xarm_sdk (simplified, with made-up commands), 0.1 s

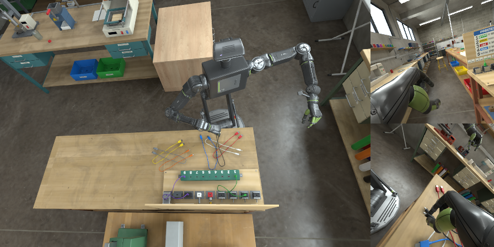R 294 -163 57, 0 1 -100, 21 98 1, 0, tips 15 36 124, 16 57 125, 6 45 63, -10 42 56, -22 41 51. L 500 382 229, 42 -45 -79, -88 0 -48, 20, tips 14 -22 125, 15 -72 125, 6 -43 74, -10 -40 66, -22 -39 60. Base. Camera 886 -349 1492, -46 -1 -89, 26 96 -15
right.set_servo_cartesian([294.1, -163.4, 57.4, 179.7, 0.0, 167.9])
right.set_gripper_position(0)
right.move_thumb(14.8, 36.1, 123.8)
right.move_index(16.0, 56.6, 125.1)
right.move_middle(6.4, 45.0, 63.4)
right.move_ring(-9.6, 41.6, 56.5)
right.move_little(-21.7, 40.7, 51.4)
left.set_servo_cartesian([499.9, 381.6, 229.1, -148.9, -23.2, -103.6])
left.set_gripper_position(181)
left.move_thumb(14.5, -22.0, 124.7)
left.move_index(15.1, -71.7, 125.5)
left.move_middle(6.2, -43.2, 73.7)
left.move_ring(-9.9, -40.2, 66.1)
left.move_little(-21.6, -39.0, 59.5)
base.move(0.0, 0.0, 0.0)

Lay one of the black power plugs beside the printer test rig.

right.set_servo_cartesian([312.2, -151.1, 89.8, 179.7, 0.0, 160.3])
right.set_gripper_position(2)
right.move_thumb(16.0, 48.8, 119.8)
right.move_index(17.9, 44.5, 120.6)
right.move_middle(6.3, 44.5, 63.5)
right.move_ring(-10.7, 42.1, 55.8)
right.move_little(-21.7, 41.7, 50.5)
left.set_servo_cartesian([500.0, 381.8, 228.9, -148.9, -23.2, -103.6])
left.set_gripper_position(179)
left.move_thumb(14.8, -21.5, 124.7)
left.move_index(15.3, -71.6, 124.6)
left.move_middle(5.8, -43.8, 73.7)
left.move_ring(-9.9, -40.2, 66.2)
base.move(-0.1, 0.1, 0.0)
